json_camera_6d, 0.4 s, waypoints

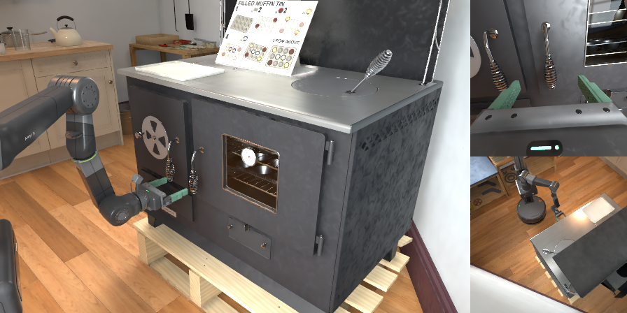R -214 105 1297, 69 -29 66, 72 29 -62, 106. Base. Camera 1294, 0 -91 -40
{"arm": {"position": [-0.214, 0.105, 1.297], "rotation": [0.016, -0.912, -0.411, 0.723, 0.294, -0.625], "gripper": 0.106}, "base": [0.000, 0.000, 0.000]}

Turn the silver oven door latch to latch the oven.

{"arm": {"position": [-0.244, 0.102, 1.262], "rotation": [0.012, -0.910, -0.415, 0.722, 0.295, -0.626], "gripper": 0.110}, "base": [0.000, 0.000, 0.000]}
